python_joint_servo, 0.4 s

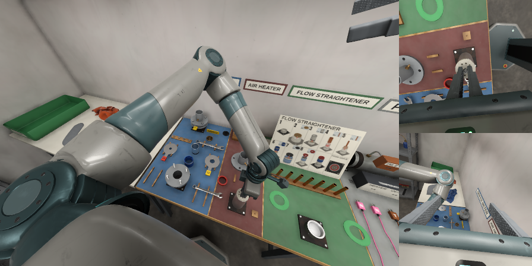R joints 100 41 -58 96 -53 62 -34, 594 -45 738, 11 92 -37, 97 -2 23, 128. L joints 100 6 -127 119 80 -54 -145, 422 -7 151, 0 0 -100, -98 -19 0, 12. Torso joints 891. Base. Camera 125 41 768, 59 37 -71, 53 -85 0
right.servo_j([1.737, 0.717, -1.019, 1.672, -0.930, 1.074, -0.602])
right.gripper.move(0.128)
left.servo_j([1.747, 0.096, -2.209, 2.085, 1.404, -0.948, -2.535])
left.gripper.move(0.012)
torso.move(0.891)
base.move(0.000, 0.000, 0.000)

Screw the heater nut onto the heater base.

right.servo_j([1.737, 0.717, -1.019, 1.671, -0.930, 1.074, -0.602])
left.servo_j([1.757, 0.090, -2.219, 2.083, 1.412, -0.934, -2.730])
left.gripper.move(0.000)
